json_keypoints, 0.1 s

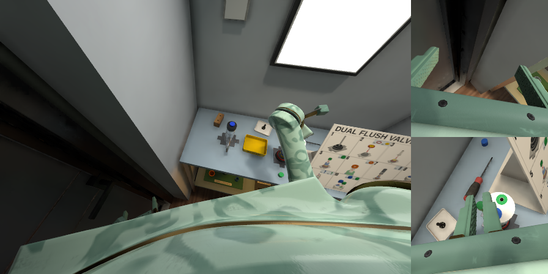R 328 -458 224, 13 -76 -64, -99 -17 -1, 11. L 211 241 24, 76 20 -61, 25 -97 0, 110. Base. Camera 92 -15 671, 53 -11 -84, -21 -98 0
{"right": {"points": [311.9, -367.7, 301.1, 342.8, -455.8, 224.2, 312.5, -460.9, 224.0]}, "left": {"points": [119.0, 217.1, 97.2, 227.1, 178.6, 23.3, 194.1, 304.4, 23.9]}, "base": [0.0, 0.0, 0.000]}

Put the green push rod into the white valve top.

{"right": {"points": [310.3, -370.1, 298.8, 339.0, -458.7, 221.9, 311.4, -463.1, 221.7]}, "left": {"points": [119.2, 217.1, 97.2, 227.2, 178.6, 23.2, 194.3, 304.4, 23.9]}}
